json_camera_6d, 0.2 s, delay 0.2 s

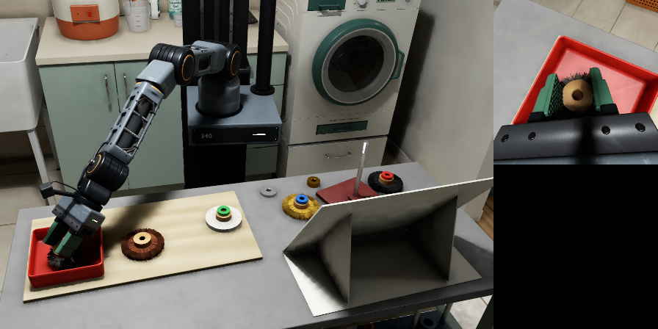R -407 175 1033, -52 84 -14, -77 -39 50, 36. Camera 814, 4 -82 -57
{"arm": {"position": [-0.407, 0.175, 1.033], "rotation": [-0.368, -0.372, -0.852, -0.770, -0.392, 0.504], "gripper": 0.036}}

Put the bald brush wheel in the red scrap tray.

{"arm": {"position": [-0.408, 0.183, 1.039], "rotation": [-0.368, -0.372, -0.852, -0.770, -0.392, 0.503], "gripper": 0.000}}
